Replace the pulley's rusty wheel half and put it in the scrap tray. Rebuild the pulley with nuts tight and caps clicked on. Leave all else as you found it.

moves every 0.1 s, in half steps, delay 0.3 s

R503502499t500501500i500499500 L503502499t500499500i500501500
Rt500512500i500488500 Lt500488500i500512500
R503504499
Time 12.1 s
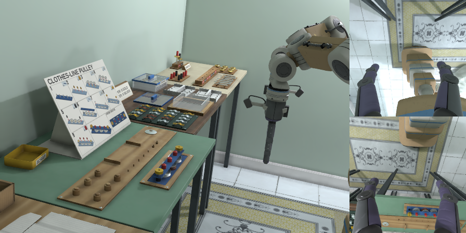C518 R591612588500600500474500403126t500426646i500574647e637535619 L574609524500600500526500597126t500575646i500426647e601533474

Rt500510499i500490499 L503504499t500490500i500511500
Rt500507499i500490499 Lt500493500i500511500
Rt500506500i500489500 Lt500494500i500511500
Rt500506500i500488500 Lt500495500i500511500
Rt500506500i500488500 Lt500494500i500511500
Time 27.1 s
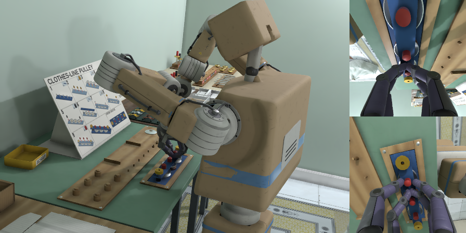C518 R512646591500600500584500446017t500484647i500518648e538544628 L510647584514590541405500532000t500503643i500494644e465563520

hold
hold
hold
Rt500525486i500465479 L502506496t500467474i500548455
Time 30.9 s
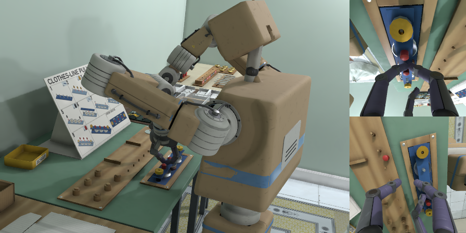C518 R502638590500600500584501445026t500478646i500521646e538544627 L504647571513590541405499532000t500508643i500494644e460563507

R510506482
hold
hold
hold
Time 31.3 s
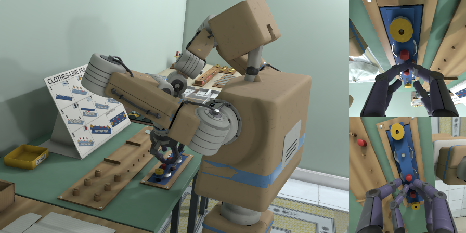C518 R507639577500600500583500445026t500478646i500521646e535543618 L504647571513590542405499532000t500508643i500494644e460563507

R502508501
R503516499
R503526499
R500532500
R500528500
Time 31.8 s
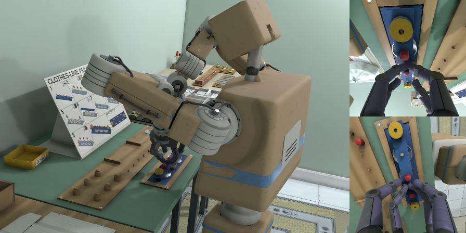C518 R507640577500600500583500445026t500478646i500521646e535544618 L504647571513590542405499532000t500508643i500494644e460563507

R503520499
R503510499
hold
R502502501
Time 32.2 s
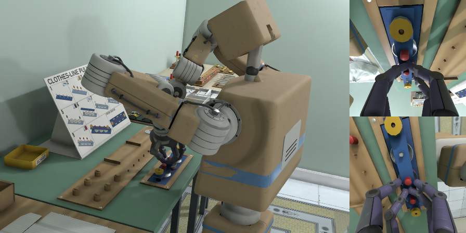C518 R507646577500600500583500445026t500478646i500521646e533547618 L504647571513590541405499532000t500508643i500494644e460563507

hold
Rt500504500i500496500
hold
Rt500504500i500496500
R502502501t500504500i500501500
Rt500504500i500501500
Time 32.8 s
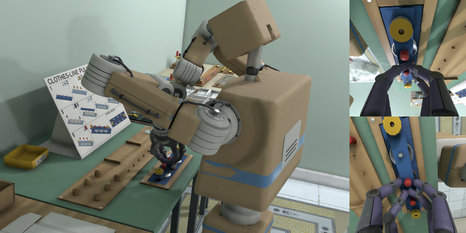C518 R507647577500600500583500445023t500480646i500519646e532548618 L504647571513590541405499532000t500508643i500494644e460563507

Rt500504500
Rt500504498i500491497
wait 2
R502500501t500504499i500490497
R502498501t500505498i500489496
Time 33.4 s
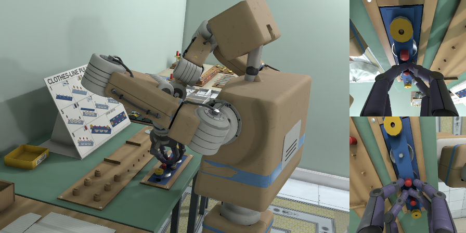C518 R507646577500600500583500445018t500485646i500520647e532548618 L504647571513590541405499532000t500508643i500494644e460563507

R500494500t500506498i500488496
R501492498t500508497i500490497
R503492499t500509497i500489496
R503494499t500509496i500488495
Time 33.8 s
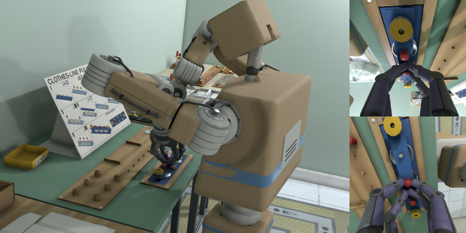C518 R508646577500600500583500445012t500485645i500514645e532548618 L504647571513590541405499532000t500508643i500494644e460563507

Rt500511496i500486494
R501498498i500486494
Rt500505498i500494498
Rt500499500i500499500
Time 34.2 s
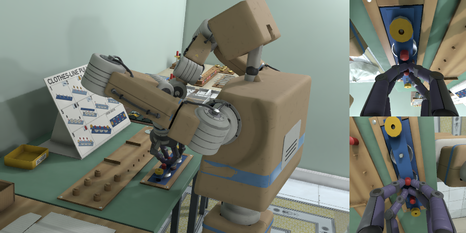C518 R508645577500600500583500445010t500486645i500513645e533547618 L504647571513590541405499532000t500508643i500494644e460563507

hold
Rt500501500i500499500
R503504499500498500500t500501500i500501500
Rt500498500i500503500
Rt500495500i500505500
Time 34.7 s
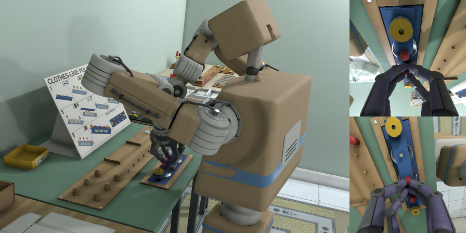C518 R507644577500600500583500445004t500490644i500511644e533547618 L504647571513590541405499532000t500508643i500494644e460563507

Rt500490501i500509501
R502504501t500489502i500507502
R502508501t500493502i500505502
R503510499t500498501
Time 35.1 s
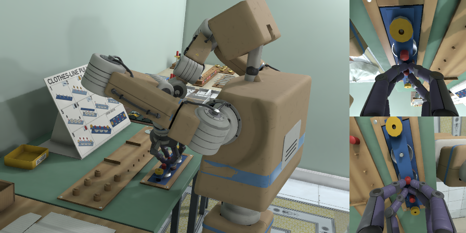C518 R507644577500600500584500445011t500487644i500514644e533547618 L504647571513590541405499532000t500508643i500494644e460563507

R501512498
R500512500
Ri500501500
hold
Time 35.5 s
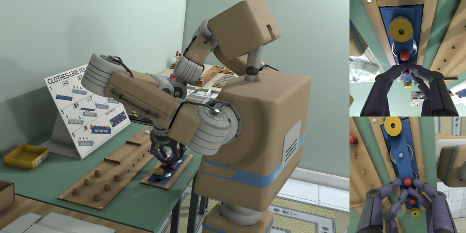C518 R508646577500600500584500445025t500478646i500520646e533547618 L504647571513590541405499532000t500508643i500494644e460563507

hold
Rt500504500i500496500
hold
Rt500504500i500496500
R503502499t500504500i500501500
Rt500504500i500501500
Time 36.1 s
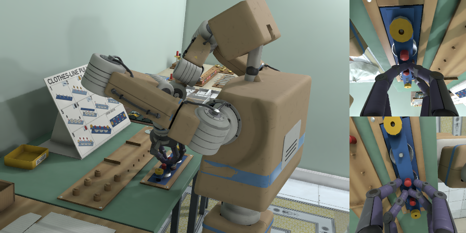C518 R507647577500600500584500445024t500480646i500520646e532548618 L504647571513590541405499532000t500508643i500494644e460563507

Rt500499500i500499500
Rt500509496i500483494
Rt500519490i500469485
R502502501t500524488i500465481
Rt500526486i500462478
Rt500527486i500461477
hold
